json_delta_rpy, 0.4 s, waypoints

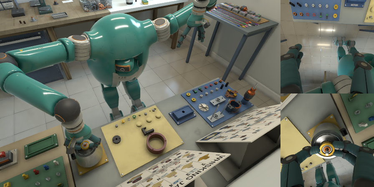R 486 -348 88, 0 0 -100, -48 -88 0, 27, tips 0 -24 130, 12 20 130, -12 20 130. L 259 314 274, 0 0 -100, 0 -100 0, 126, tips 0 75 145, 12 -74 147, -12 -74 147. Base. Camera 849 -295 709, -61 32 -72, 46 89 1

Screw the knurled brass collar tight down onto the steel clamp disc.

{"right": {"position": {"x": 0.2, "y": -0.5, "z": -0.2}, "rotation": {"roll": 0.0, "pitch": -0.2, "yaw": -32.6}, "grip": 0.10, "thumb": {"thumb_x": 0.0, "thumb_y": 8.6, "thumb_z": -2.8}, "index": {"index_x": 0.0, "index_y": -7.1, "index_z": -3.0}, "middle": {"middle_x": 0.0, "middle_y": -7.4, "middle_z": -3.4}}, "left": {"position": {"x": 0.1, "y": -0.1, "z": 0.2}, "rotation": {"roll": 0.0, "pitch": -0.2, "yaw": 0.0}}, "base": {"forward": -0.5, "left": 0.1, "turn_left": 0.0}}
